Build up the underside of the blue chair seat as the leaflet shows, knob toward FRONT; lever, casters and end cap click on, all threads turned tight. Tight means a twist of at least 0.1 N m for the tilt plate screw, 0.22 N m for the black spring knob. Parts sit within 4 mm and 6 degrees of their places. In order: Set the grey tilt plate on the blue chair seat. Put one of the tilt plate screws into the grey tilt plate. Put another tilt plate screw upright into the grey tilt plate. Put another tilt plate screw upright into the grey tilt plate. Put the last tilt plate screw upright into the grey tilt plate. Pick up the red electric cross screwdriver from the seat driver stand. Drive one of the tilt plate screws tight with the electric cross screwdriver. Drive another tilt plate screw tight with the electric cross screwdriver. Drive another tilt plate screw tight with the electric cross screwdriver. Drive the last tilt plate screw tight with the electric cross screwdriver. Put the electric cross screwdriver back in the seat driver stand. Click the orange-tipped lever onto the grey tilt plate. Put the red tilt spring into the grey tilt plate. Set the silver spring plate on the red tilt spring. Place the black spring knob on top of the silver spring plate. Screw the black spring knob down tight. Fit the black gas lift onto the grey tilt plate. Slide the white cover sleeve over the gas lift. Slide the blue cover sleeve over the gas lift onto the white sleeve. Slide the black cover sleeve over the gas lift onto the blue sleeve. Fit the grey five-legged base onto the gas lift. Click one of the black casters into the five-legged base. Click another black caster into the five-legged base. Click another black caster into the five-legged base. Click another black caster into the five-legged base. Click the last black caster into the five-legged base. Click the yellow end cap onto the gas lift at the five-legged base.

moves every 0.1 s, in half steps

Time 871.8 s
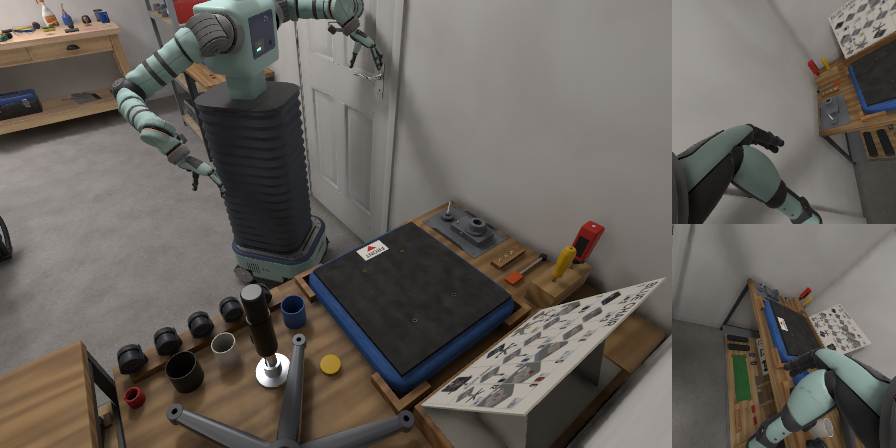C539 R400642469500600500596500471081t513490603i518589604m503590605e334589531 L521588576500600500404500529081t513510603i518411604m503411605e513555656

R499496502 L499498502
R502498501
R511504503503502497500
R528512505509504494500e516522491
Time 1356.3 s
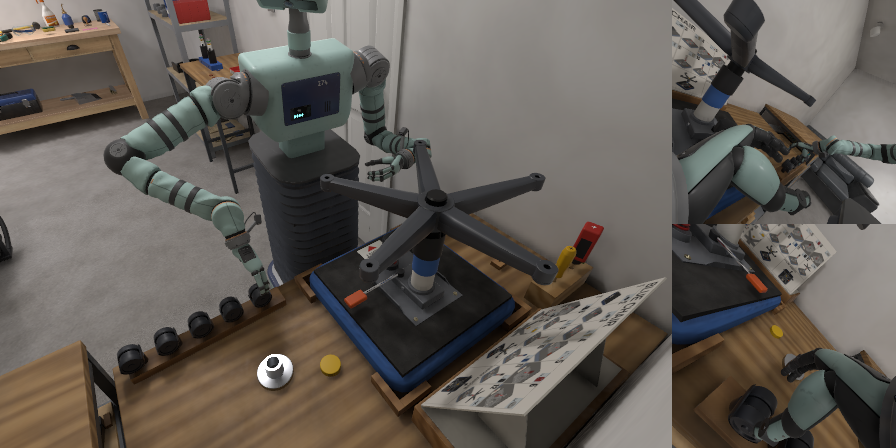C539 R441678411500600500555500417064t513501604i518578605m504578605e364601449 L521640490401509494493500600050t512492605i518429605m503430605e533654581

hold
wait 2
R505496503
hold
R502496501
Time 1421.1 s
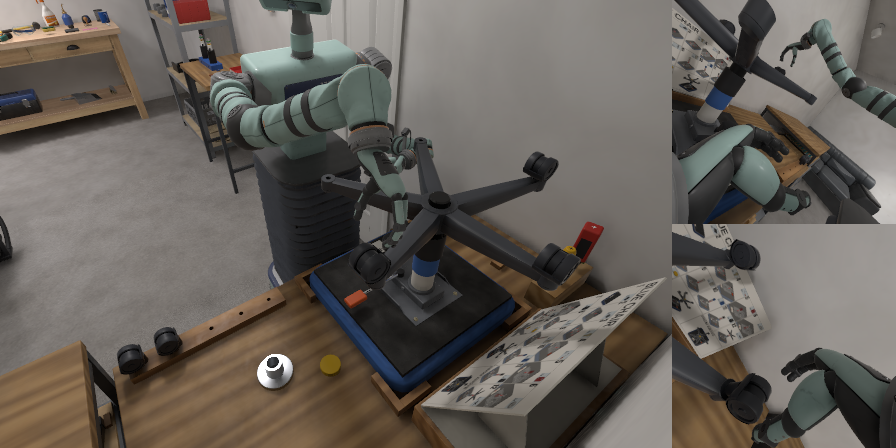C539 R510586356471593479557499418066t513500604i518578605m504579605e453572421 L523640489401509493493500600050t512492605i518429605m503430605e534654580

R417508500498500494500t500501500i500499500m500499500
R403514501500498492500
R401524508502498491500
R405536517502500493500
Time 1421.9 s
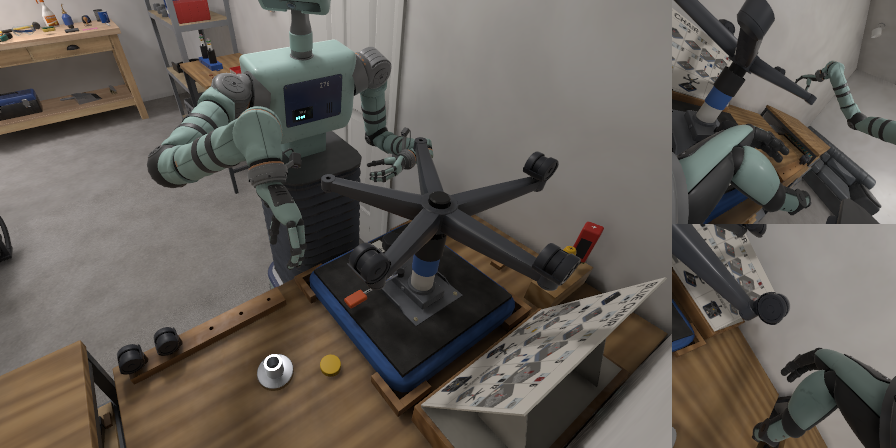C539 R472603362482596480558493419065t512501604i518578605m504578605e407591418 L523640489401509493493500600050t512492605i518429605m503430605e534654580

R423564523506500492500
R425566522506500492500
R427566520506500492500
R426566518506500492500
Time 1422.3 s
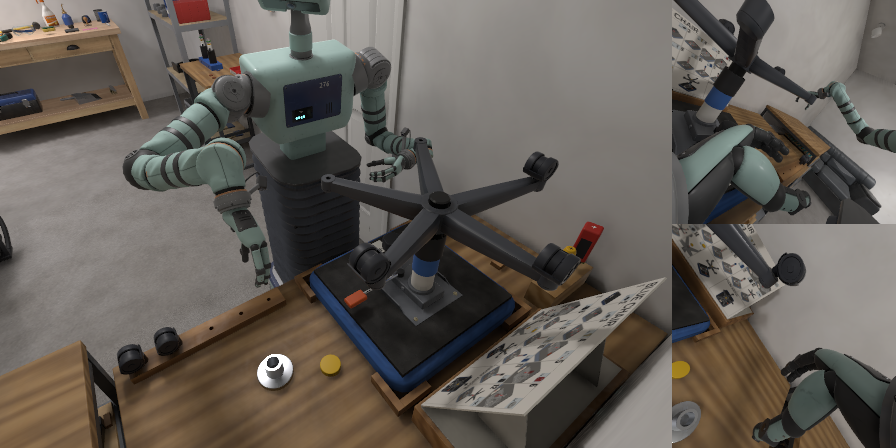C539 R455619366489598484558493419065t512501604i518578605m504578605e388598427 L522640489401509493493500600050t512492605i518429605m503430605e534654580

R428566515507500494500
R428566515507500494500
R428566515508500492500
R427566513508500492500
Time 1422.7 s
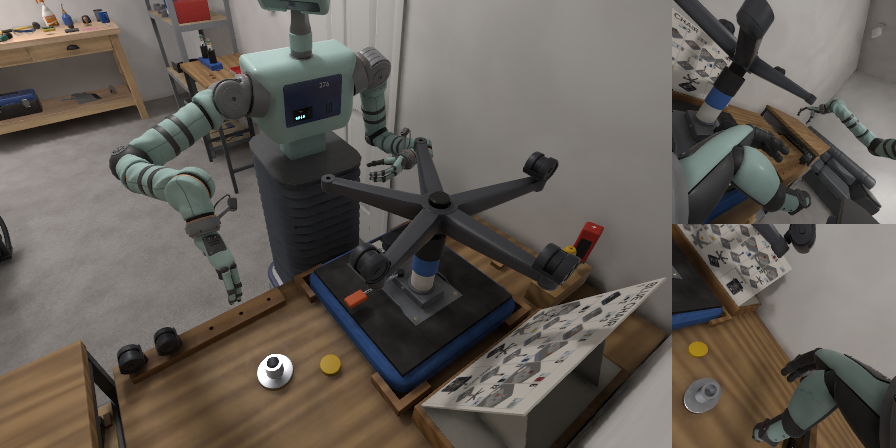C539 R441633369494599488558494419065t512501604i518578605m504578605e373601438 L522640489401509493493500600050t512492605i518429605m503430605e534654580

R426566512507502494500
R426566512507502494500
R426564512509500494500
R425564512509500494500
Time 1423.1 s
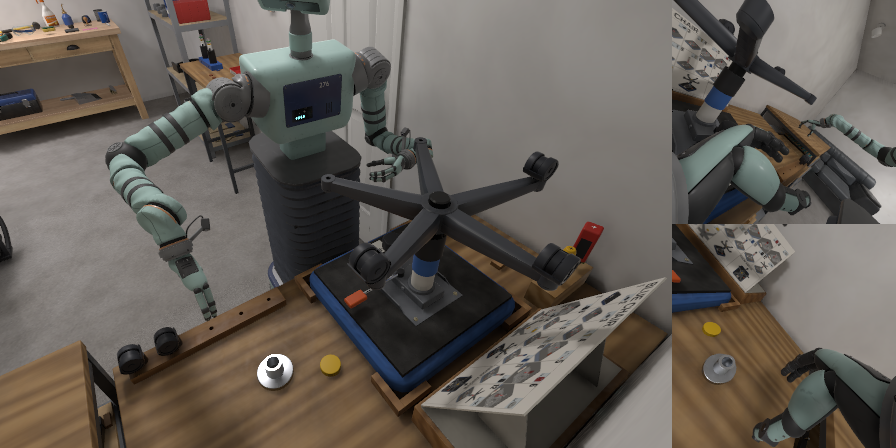C539 R422650371500600495557496418065t512501604i518578605m504578605e364603448 L522640489401509493493500600050t512492605i518429605m503430605e534654580

R423564513506502492500
R423562515506502492500
R424560516509500494500
R424560516509500494500
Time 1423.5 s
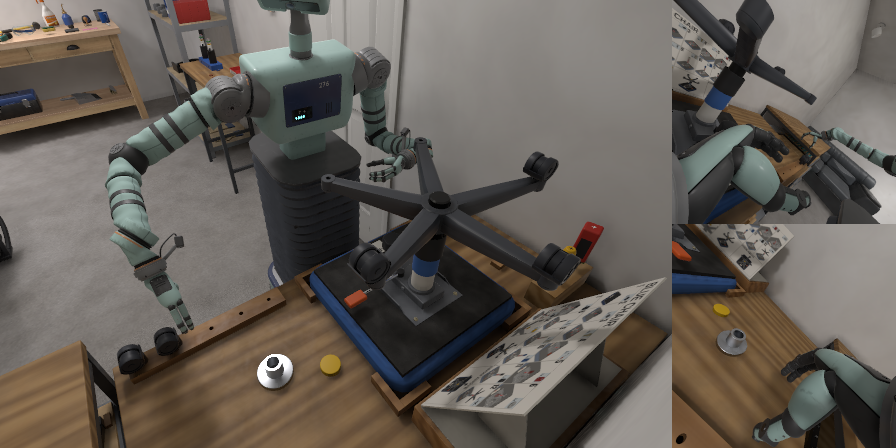C539 R407663373506600500556497417065t512501604i518578605m504578605e360608457 L522640489401509493492500600050t512492605i518429605m503430605e534654580

R424560518509502494500
R427556520509502494500
R442542516507500496500
R463526510503500497500
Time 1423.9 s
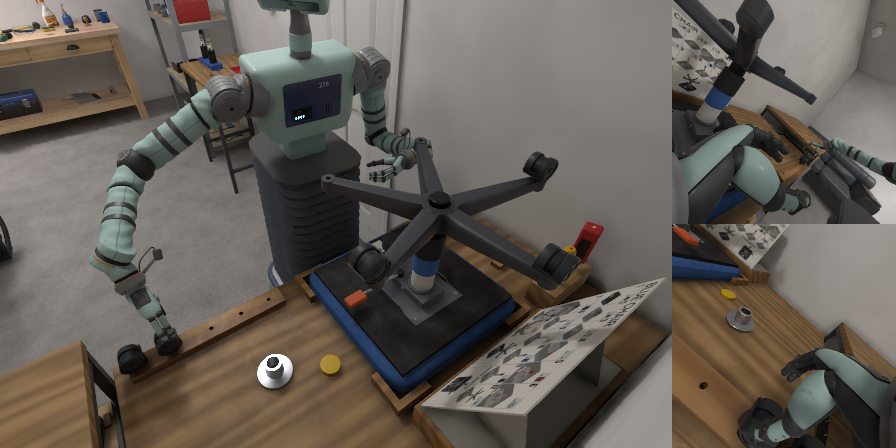C539 R391676377511599507556499417065t512501604i518578605m504578605e360615461 L522640489401509493493500600050t512492605i518429605m503430605e534654580

R483510507
hold
hold
hold
hold
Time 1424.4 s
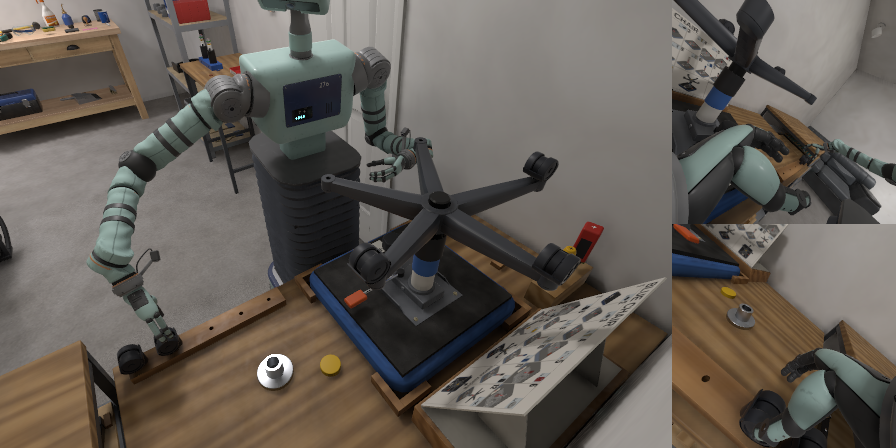C539 R389678377512599507556499417065t512501604i518578605m504578605e360616462 L522640489401509493493500600050t512492605i518429605m503430605e534654580

hold
R502496501
R504496501
hold
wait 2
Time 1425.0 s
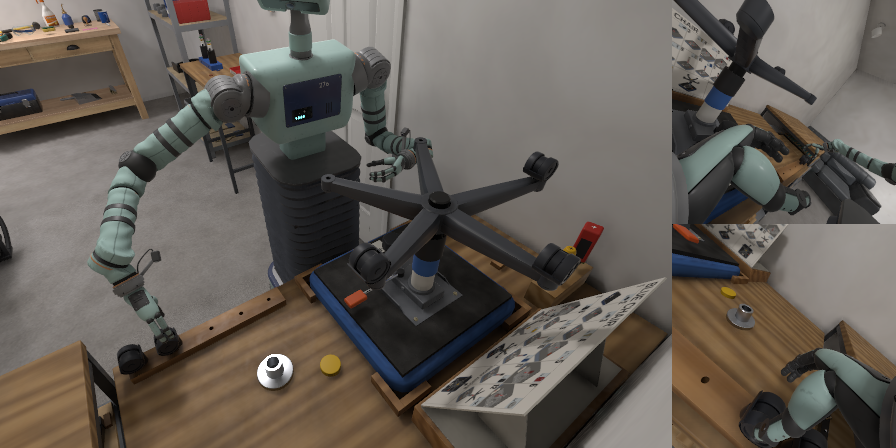C539 R390678377512599507556499417065t512501604i518578605m504578605e361616462 L522640489401509493493500600050t512492605i518429605m503430605e534654580

R501518502500502500500
R501540502501504502500
R500542500501504502500
R500536500500504500500
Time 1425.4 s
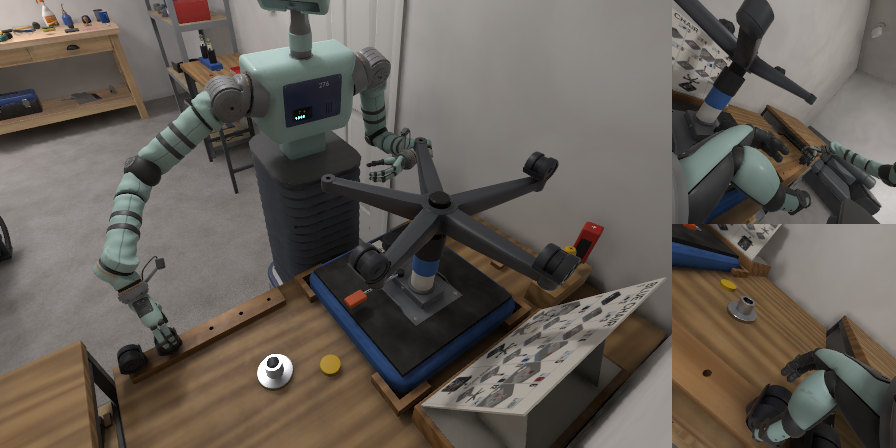C539 R390684377512599507554500416065t512501604i518578605m504578605e363620461 L522640489401509493493500600050t512492605i518429605m503430605e534654580

R501526502
R501516504
R501506504
hold
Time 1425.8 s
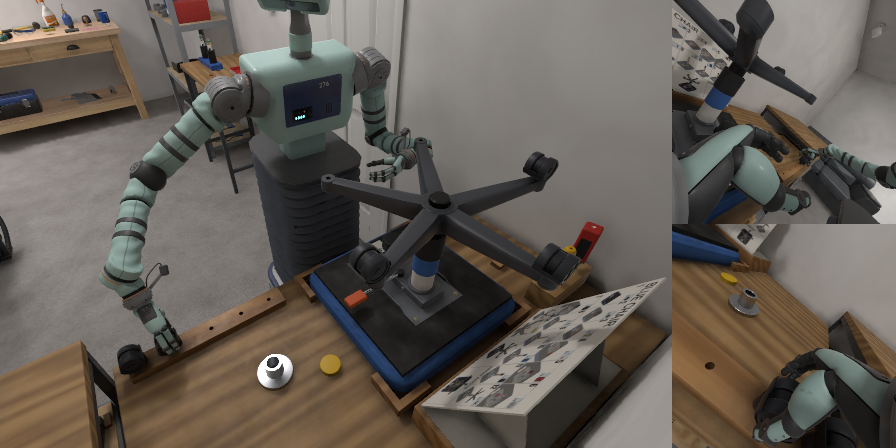C539 R390690377512599507553500415065t512501604i518578605m504578605e366623461 L522640489401509493493500600050t512492605i518429605m503430605e534654580

hold
Rt500506500i500495500m500495500
hold
Rt500506500i500494500m500495500
Rt500505500i500494500m500495500
